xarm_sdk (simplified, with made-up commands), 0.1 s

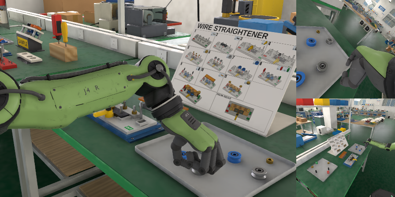R 516 -563 45, 0 0 -100, 21 -98 0, 10, tips 17 29 106, 17 65 108, 7 44 74, -10 40 66. Base. Camera 9 -847 423, 73 59 -35, 63 -77 1
arm.set_servo_cartesian([515.8, -563.3, 45.3, 179.9, -0.1, 11.9])
arm.set_gripper_position(93)
arm.move_thumb(17.1, 29.0, 106.5)
arm.move_index(17.4, 65.0, 108.2)
arm.move_middle(6.7, 43.9, 74.0)
arm.move_ring(-9.8, 40.4, 66.0)
base.move(0.0, 0.0, 0.0)

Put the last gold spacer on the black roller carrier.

arm.set_servo_cartesian([517.3, -563.6, 44.3, 179.9, 0.1, 11.9])
arm.set_gripper_position(92)
arm.move_thumb(17.1, 28.3, 106.2)
arm.move_index(17.3, 64.9, 108.1)
arm.move_middle(6.6, 43.2, 73.3)
arm.move_ring(-9.9, 40.8, 65.7)
base.move(5.8, 0.0, 0.0)
